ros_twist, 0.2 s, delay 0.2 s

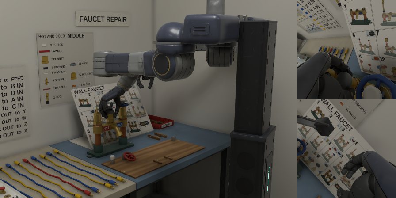R 491 -305 1091, 0 0 -100, 100 4 0, 30, tips 15 24 124, 24 69 125, 7 69 125, -10 40 66, -22 39 60. L 542 -81 986, 0 0 -100, -83 -56 0, 22, tips 15 -28 124, 24 -65 126, 6 -65 125, -10 -40 64, -21 -39 58. Base. Camera -393 1159 1380, 50 -84 -20, -86 -51 0

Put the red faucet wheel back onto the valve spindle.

right_twist: {linear: {x: 0.000, y: 0.002, z: 0.000}, angular: {x: 0.00, y: 0.00, z: 0.00}}
right_gripper: {position: 0.030}
right_thumb: {thumb_x: 0.000, thumb_y: 0.000, thumb_z: 0.000}
right_index: {index_x: 0.000, index_y: 0.000, index_z: 0.000}
right_middle: {middle_x: 0.000, middle_y: 0.000, middle_z: 0.000}
right_ring: {ring_x: 0.000, ring_y: 0.000, ring_z: 0.000}
right_little: {little_x: 0.000, little_y: 0.000, little_z: 0.000}
left_twist: {linear: {x: -0.002, y: 0.002, z: -0.001}, angular: {x: 0.01, y: 0.00, z: -2.04}}
left_gripper: {position: 0.006}
left_thumb: {thumb_x: 0.000, thumb_y: 0.000, thumb_z: 0.000}
left_index: {index_x: 0.000, index_y: 0.000, index_z: 0.000}
left_middle: {middle_x: 0.000, middle_y: 0.000, middle_z: 0.000}
left_ring: {ring_x: 0.000, ring_y: 0.000, ring_z: -0.005}
left_little: {little_x: -0.002, little_y: 0.001, little_z: -0.006}
cmd_vel: {linear: {x: 0.000, y: 0.000}, angular: {z: 0.00}}
